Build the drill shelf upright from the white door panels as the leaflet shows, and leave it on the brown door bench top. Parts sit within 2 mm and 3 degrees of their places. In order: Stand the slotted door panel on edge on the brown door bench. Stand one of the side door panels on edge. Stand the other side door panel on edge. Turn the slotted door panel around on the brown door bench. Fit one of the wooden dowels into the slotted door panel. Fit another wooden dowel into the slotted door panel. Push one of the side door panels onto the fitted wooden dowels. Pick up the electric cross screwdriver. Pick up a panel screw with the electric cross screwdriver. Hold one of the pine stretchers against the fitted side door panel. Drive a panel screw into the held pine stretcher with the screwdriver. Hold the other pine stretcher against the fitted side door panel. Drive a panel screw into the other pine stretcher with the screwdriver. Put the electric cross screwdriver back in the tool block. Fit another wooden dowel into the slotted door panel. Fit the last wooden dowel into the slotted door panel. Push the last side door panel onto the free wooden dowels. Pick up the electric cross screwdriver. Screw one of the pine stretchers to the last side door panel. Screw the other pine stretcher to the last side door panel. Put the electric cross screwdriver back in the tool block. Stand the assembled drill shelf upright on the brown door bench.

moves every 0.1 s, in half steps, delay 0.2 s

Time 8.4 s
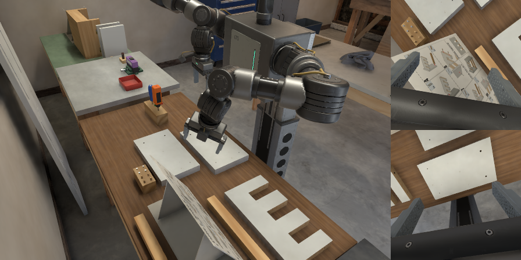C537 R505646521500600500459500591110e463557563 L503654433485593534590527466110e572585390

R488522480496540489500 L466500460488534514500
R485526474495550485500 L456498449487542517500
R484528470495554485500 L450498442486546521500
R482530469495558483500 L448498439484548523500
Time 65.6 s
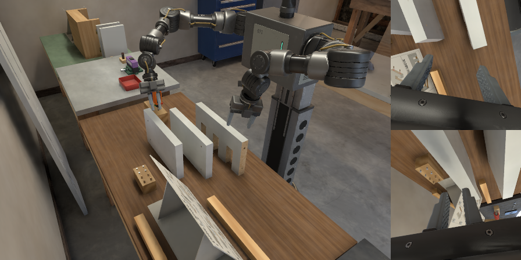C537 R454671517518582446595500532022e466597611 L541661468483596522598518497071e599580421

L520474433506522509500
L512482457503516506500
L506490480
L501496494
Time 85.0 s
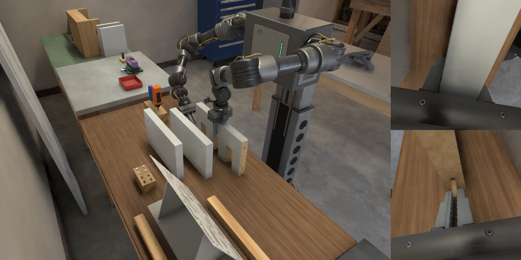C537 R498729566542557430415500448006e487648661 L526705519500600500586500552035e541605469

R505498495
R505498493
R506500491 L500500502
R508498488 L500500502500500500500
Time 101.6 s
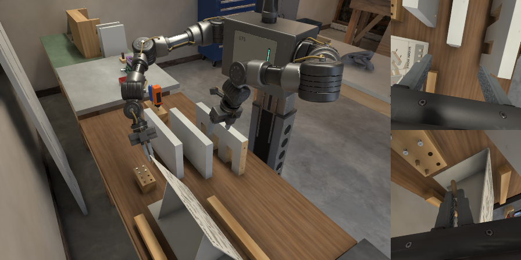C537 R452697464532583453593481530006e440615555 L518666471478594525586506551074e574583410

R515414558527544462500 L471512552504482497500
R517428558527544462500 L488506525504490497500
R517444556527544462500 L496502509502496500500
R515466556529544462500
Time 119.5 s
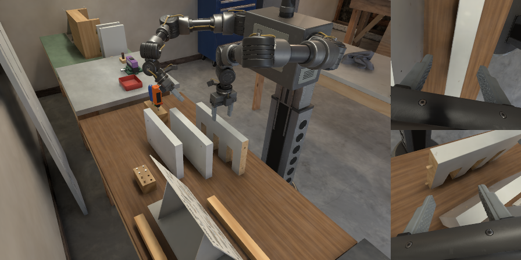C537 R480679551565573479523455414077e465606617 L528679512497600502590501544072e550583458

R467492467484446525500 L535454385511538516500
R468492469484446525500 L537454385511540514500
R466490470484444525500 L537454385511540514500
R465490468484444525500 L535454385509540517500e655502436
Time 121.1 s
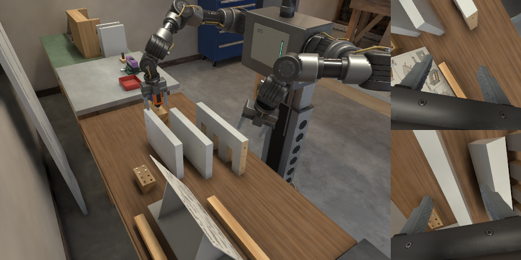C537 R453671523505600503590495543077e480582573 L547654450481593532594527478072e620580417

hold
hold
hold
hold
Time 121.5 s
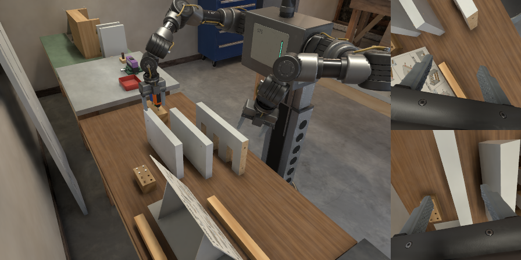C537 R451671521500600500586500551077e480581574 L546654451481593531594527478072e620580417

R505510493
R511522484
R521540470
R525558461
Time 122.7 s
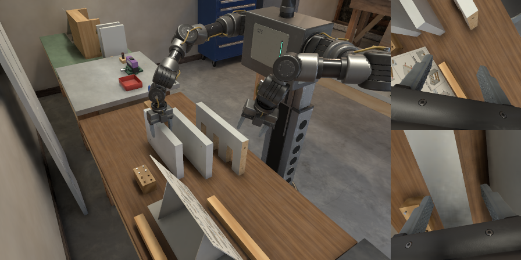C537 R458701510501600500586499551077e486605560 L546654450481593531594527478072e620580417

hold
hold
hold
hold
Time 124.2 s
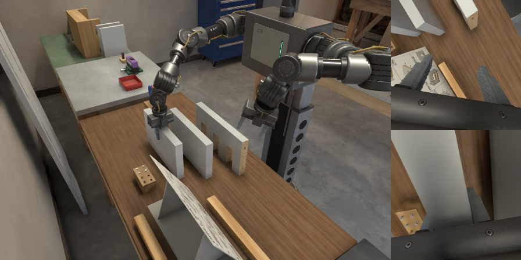C537 R458705510500600500586500551035e487609560 L546654450481593531594527478072e620580417

hold
R502496502
R502488502
R500470500500500500500
R500448500
R500422498
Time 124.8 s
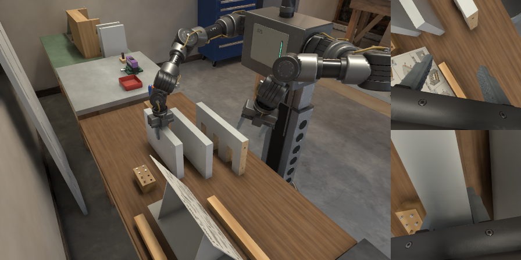C537 R458705510500600500586499552035e486609560 L546654450481593532594526478072e620580417

R502404500
R502416500
R500440500
R500470500
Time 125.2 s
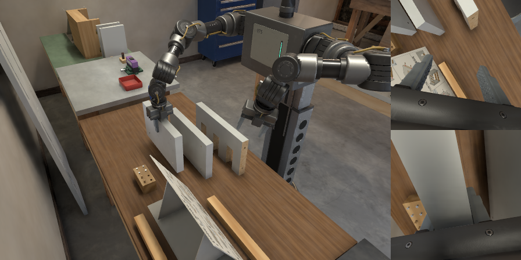C537 R458692510500600500586500552035e485600562 L546654450481593532594526478072e620580417

R500484500
hold
hold
hold
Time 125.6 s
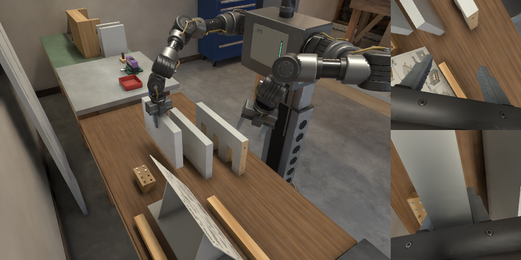C537 R458688510500600500586500551035e485596562 L546654450481593532594526478072e620580417

hold
R502488502
R504486501
hold
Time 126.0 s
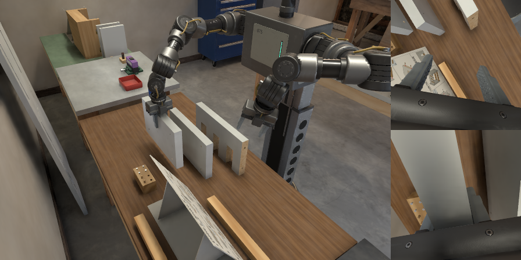C537 R458688510500600500586500552035e485596562 L546654450481593532594526478072e620580417

hold
R503486504
hold
R502488502
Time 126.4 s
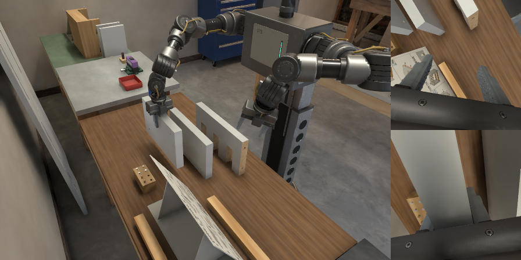C537 R458688510500600500586500552035e485596563 L546654450481593532594526478072e620580417

R502480502500504500500 L494500503500496500500
R502462502500510500500 L483504507502490498500
R503430504500518500500 L463510511503480495500
R505400507500528500500 L440516517505470493500
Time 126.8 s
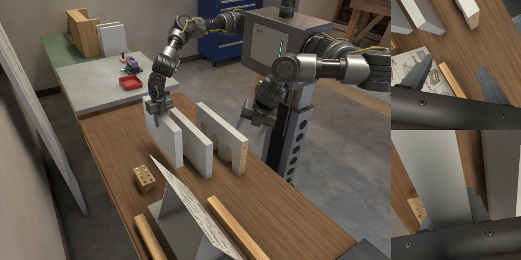C537 R458687510500600500587499550035e485595563 L545654450481593531594526479072e620580417

R506376509498538500500 L419522523506460491500
R506362509498546502500 L403528526508452488500
R506370509498550502500e515418515 L393530528508446486500
R508394509500552500500e519428513 L391530529508446486500
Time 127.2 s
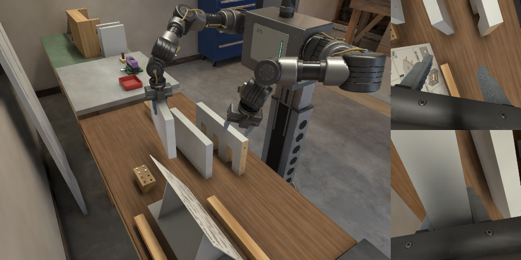C537 R459668511500600500596500529035e485585565 L531658454480593531598520502072e608581418

R508428511500554500500e514446512 L391532527508446486503
R507458513500556500500e505466513 L389532527508444488500
R508478513500556500500e499480514 L395530526508446488500
R507486513500556500500e497486515 L407526524506452489500
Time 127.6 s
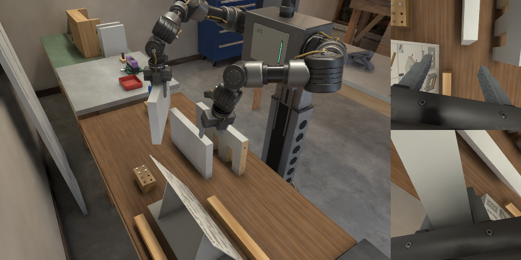C537 R460652512500600500600500495035e487572568 L512664459479594529593510534074e586585425

R508488513500558502500e496490513 L424520520504462491500
R510488512500558502500e498488513 L450512514503474495500
R512486512500556500500e498488511 L473504507502484500500
R510486510500556500500e500484510 L492500501500492500500
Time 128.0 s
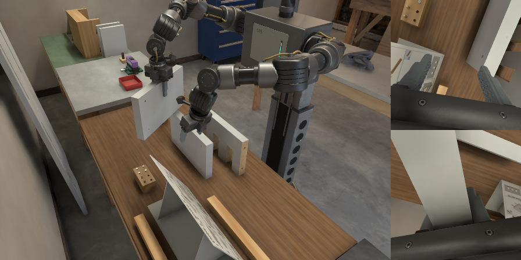C537 R460651515500600500589500454035e486570571 L493670464479594526577500563075e568590435

R510488510500558500500e498488511
R510488512500560500500e498488511 L502498502
R509488515500558500500e498490511
R508488513500556500500e498490511
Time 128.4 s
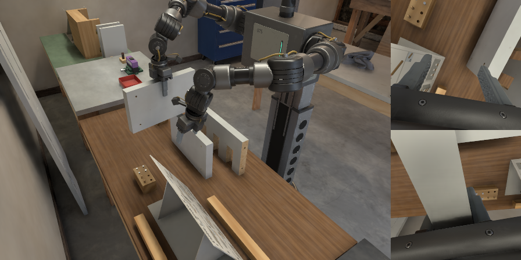C537 R462650516500600500557500418035e485569573 L489671465478594525573499569075e565591438

R508488513500558500500e500486510
R510488510500558500500e500490508
R510488512500558500500e498492509
R510488510500558500500e500488510
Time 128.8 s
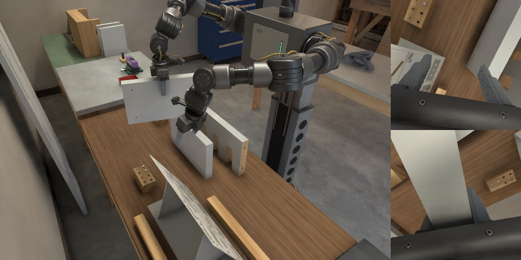C537 R463650519500600500517500402035e484568576 L489671465478594525573499569075e565591438

R508488513500558500500e498490511
R508488513500558502500e500490508
R510488512500556500500e500490508
R510488512500556500500e498494509
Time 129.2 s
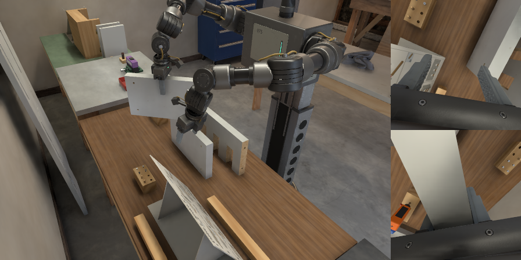C537 R464650521500600501474500403035e483567578 L489671465478594525573499569075e565591438

R508488513500558500500e498492511
R508488513500558500500e500488508
R508486511500558500500e498492511
R510486510500556500500e500490508
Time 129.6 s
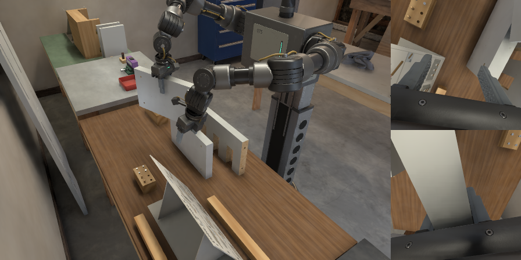C537 R465650523500600501436501423035e483567580 L489671465478594525573499569075e565592438

R510486510500558500500e502486510
R508484513500558500500e500488512
R508482513500558500500e502486510
R508482513500558500500e504482509
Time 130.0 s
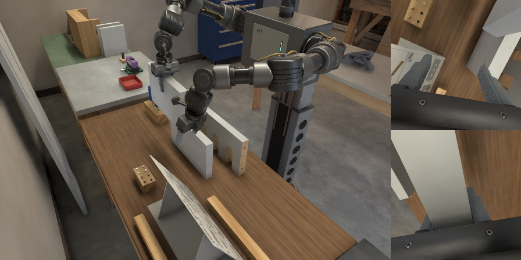C537 R466650525501600501410501456035e482566583 L489671465478594525573499569075e565591438

R508482513500558500500e500488510
R510482512502558502500e498494511
R510480510500558502500e504486509
R510482510500558500500e502486512
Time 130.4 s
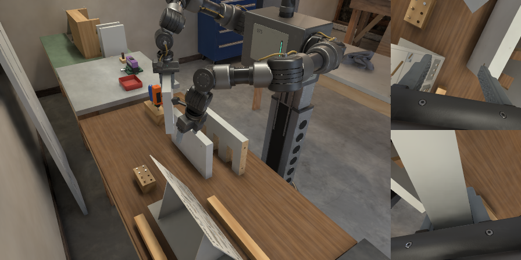C537 R467649527501600501400501498035e481564585 L489671465478594525573499569075e565591438

R508480513500556500500e500488512
R508480513500558500500e504482509
R508482511500554500500e506484509
R508482509500550500500e502490510
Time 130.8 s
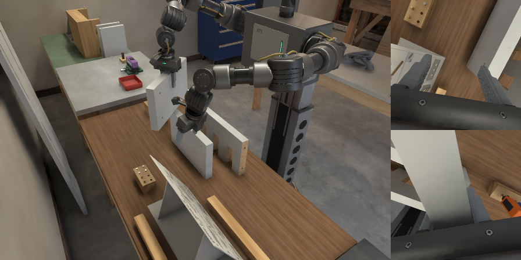C537 R469647529501600501408500540035e481563587 L489671465478594525573499569075e565591438

R508484509500540500500e500494508
R505486507500530500500e499496506
R505488505500516500500e501496504
R505488503500506500500e500498500
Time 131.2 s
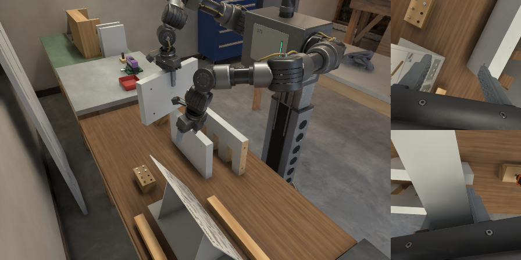C537 R469646530501600500427500569035e481562589 L489671465478594525573499569075e565591438

Re502496500
R504488501500502500500
hold
hold
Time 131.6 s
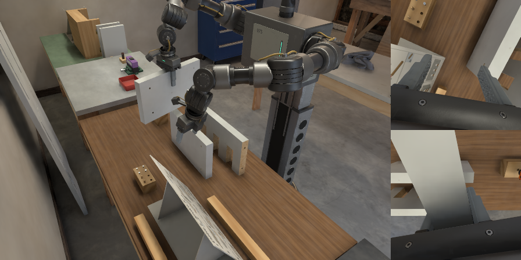C537 R470646531501600501431500572035e480562590 L489671465478594525573499569075e565591438

hold
hold
L504498501
L506496501
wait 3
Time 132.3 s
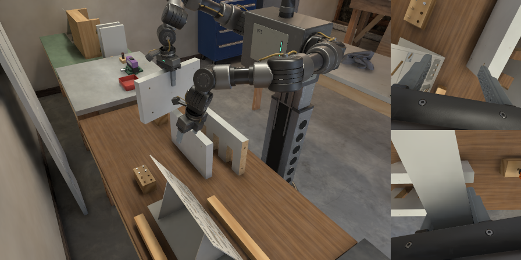C537 R470646531501600501432500573035e481562590 L489671465478594525573499569075e565592438

B499500500
B493500497
B482500491
B470500485
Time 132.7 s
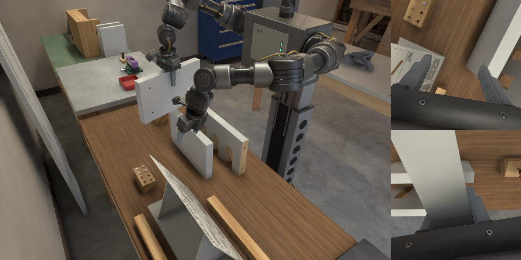C537 R470646531501600501432500573035e481562590 L489671465478594525573499569075e565591438

B458501480
B449501475
R519482515 L517490513 B442501473
B438502472
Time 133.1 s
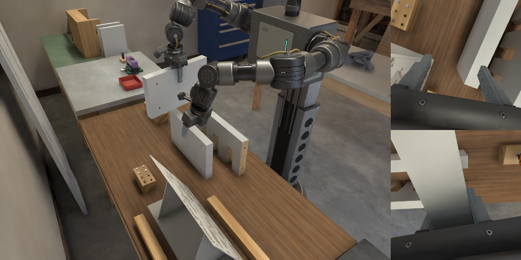C537 R479647544502600501435500576035e492562602 L495672478480594527576498565075e571591446

R515486505500502502500 B438502471
B439502473
B445501476
L491508494 B454501479
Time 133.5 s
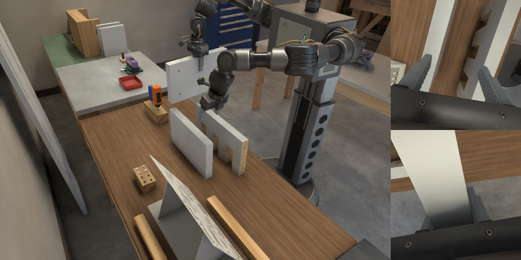C537 R504645571500600500443500582035e518562625 L514669503481594527581500558075e583591462

B464501483
R500488498 L502498498 B475500489
B487500496
hold
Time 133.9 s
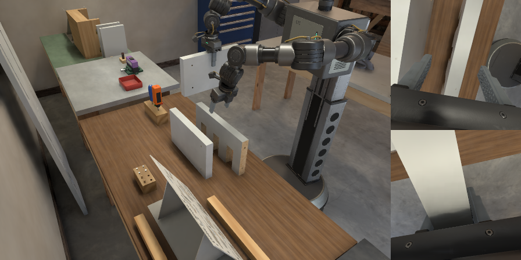C537 R519646586501600501448500586035e540562640 L525671518483594529585499553075e593592475

hold
hold
hold
hold
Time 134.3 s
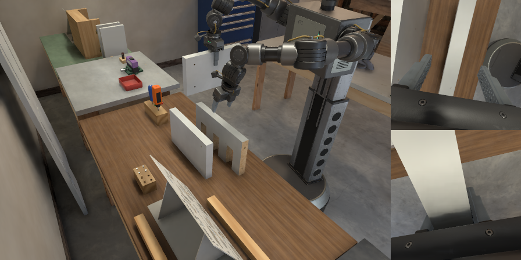C537 R520646586501600501448500586035e544562642 L526671518483594529585499553075e596591476

R511484504
hold
hold
hold
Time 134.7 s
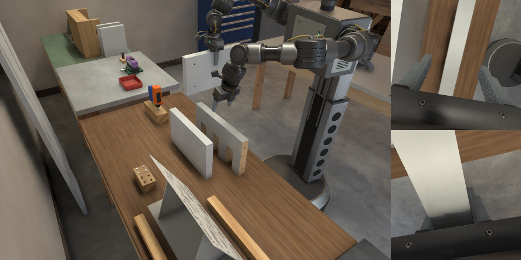C537 R521645587501600500448500586035e543562642 L527670519483594529585499553075e595591476

hold
R505504503 L501494514
R505524505 L498492523
R503558507 L497496519
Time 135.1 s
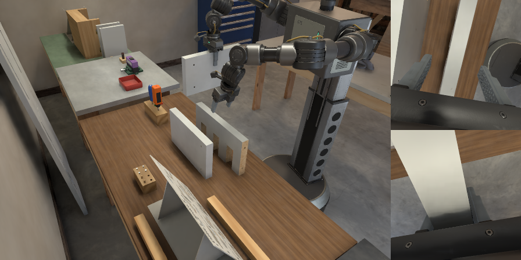C537 R520646586501600501448500586035e543562642 L526671518483594529585499553075e595591476

R500584508
R500608508e473572497 L500500502
R501618508e476576492
R506612509e480576492
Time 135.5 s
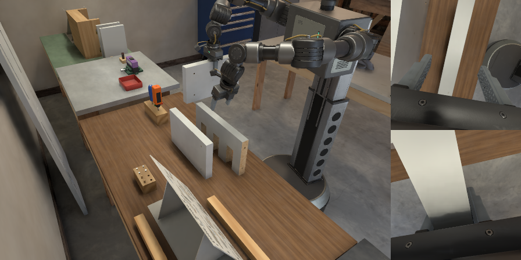C537 R520661588500600500448500586035e540570643 L525670521483594529585499553075e594591478

R506598509e485568495
R503568507e491550494
R501542506e496530491
R502514502e499510496
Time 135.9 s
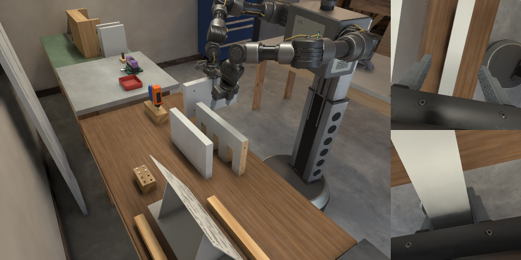C537 R520685589501600500448500586035e535587642 L525670521483594529585499553075e594591478

R504498499e500502500
Re500496502
hold
hold
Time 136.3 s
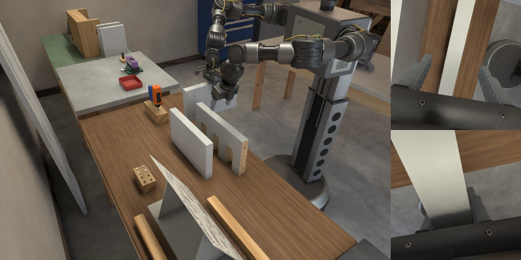C537 R520691589501600501448500586035e534592641 L525670521483594529585499553075e594591478

R502488502 L504508499493500497500
L504522499489500494500
L506540499480502490500
L507558497473502485500
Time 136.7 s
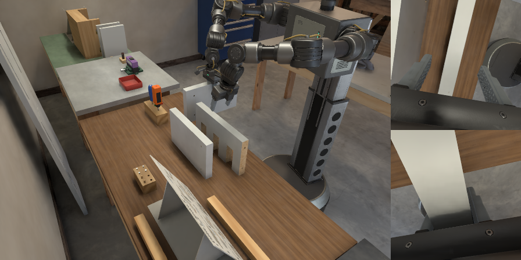C537 R520691590501600501448500586035e534592641 L526672521485595526585499553075e594591479

L507576497468502482500
L505588495470502483500
L505590495477500488500
L506586497486500492500
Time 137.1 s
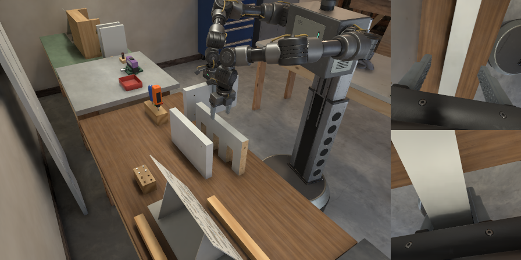C537 R520690590501600501448500586035e534592642 L526685520495599509586500551075e586595491

L506572497493500497500
L504556499
L502536500
L504520499
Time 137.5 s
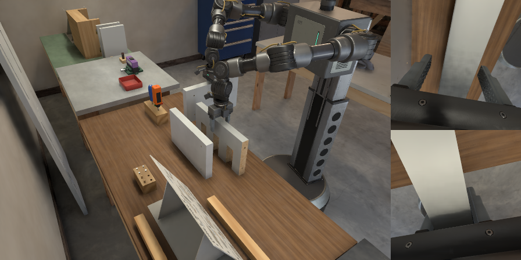C537 R520690590501600501448500586035e534592642 L527701520500600500586500551075e581606502

hold
L502500502
hold
hold
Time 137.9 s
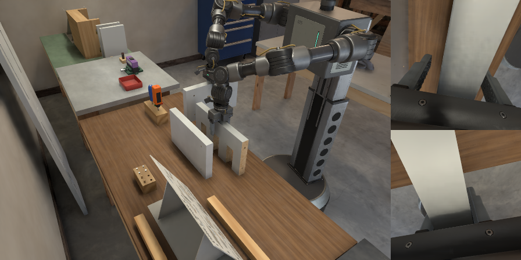C537 R520690590501600501448500586035e534592642 L527705520500600500586500551075e581610503

hold
L502498500500500500460
L504498499500500500460
L504498499500500500460
L504498499500500500460
L502498500500500500460
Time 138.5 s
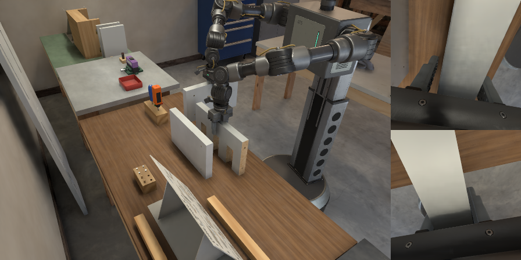C537 R520690590501600501448500586035e534592642 L527705520500600500586500551048e581610504

hold
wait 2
R504496497e501498496
R505506495e500506492 Le500494502
R509520492e500518488
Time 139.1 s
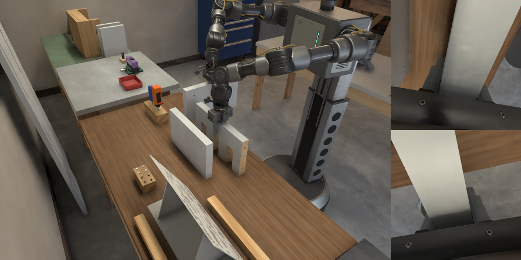C537 R520690590501600501448500586035e534592642 L526705520500600500586500551035e581610504

R509530492498500502500e500524488
R510536490e500522488
R510532490e501520486
R510526490e501518486
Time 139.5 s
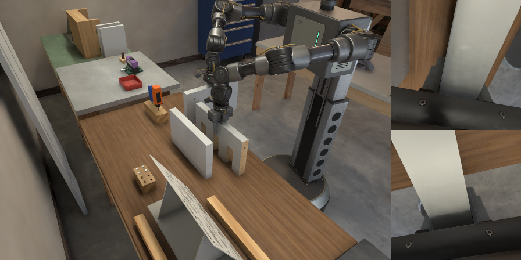C537 R521696588500600500449500586035e534596640 L526705520500600500586500551035e581609504

R507518493
R505508495
R506502497e498512500
R506496497e499514504
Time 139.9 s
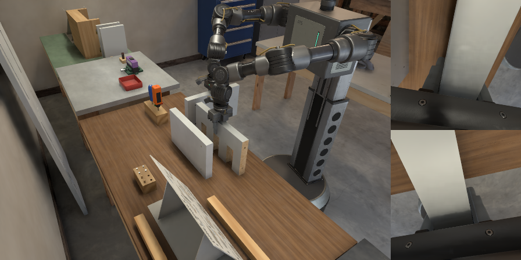C537 R522704586500600500449500586035e534601637 L526705520500600500586500551035e581609504

R506496497e497512505
hold
L504498501500500500500
hold
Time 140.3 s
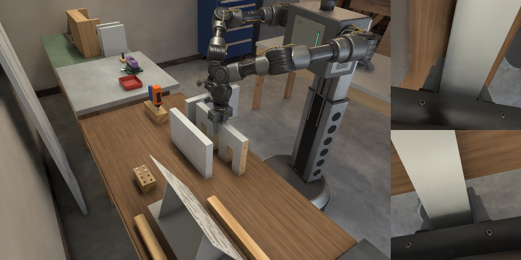C537 R522705586500600501448499586035e534604636 L527705520500600500586500551035e581609504

hold
hold
hold
hold
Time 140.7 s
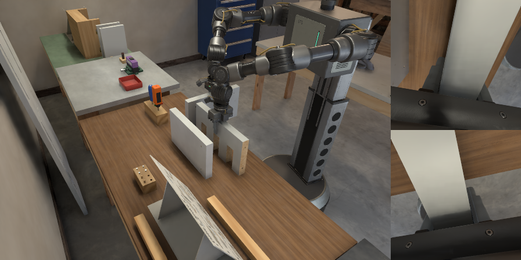C537 R522705586500600501448499586035e534604636 L527705520500600500586500551035e581609504

R506496497
R507496495
R509496492
R507496493
R507496495
R507496493498502500500
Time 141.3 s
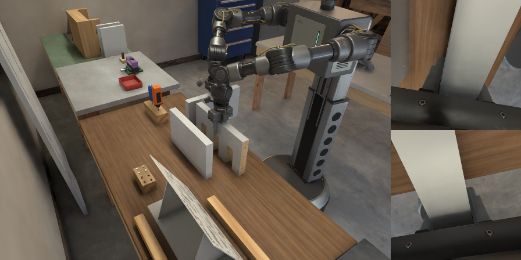C537 R523705585500600500448499586035e534604636 L527705520500600500586500551035e581609504

R505496493
R507496493
R507496493 L502498502
R508496490
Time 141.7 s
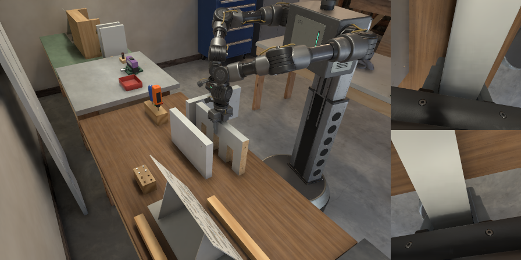C537 R524705584500600500449499586035e535604635 L527705520499600500586501551035e581609504

R510496488498500498500 L501498504
R510496488
R508496488 L499498506
R510496486 L498498509
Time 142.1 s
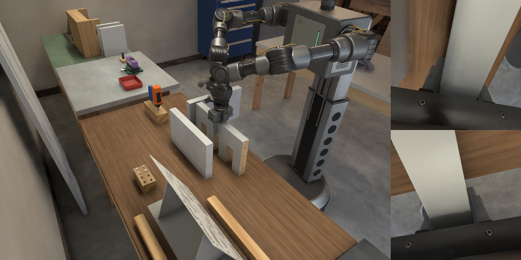C537 R525705582500600501449500586035e535605634 L527705520500600500586500551035e581609504

R509496484 L496498511
R511496482
R511496482
R509496482 L496498513
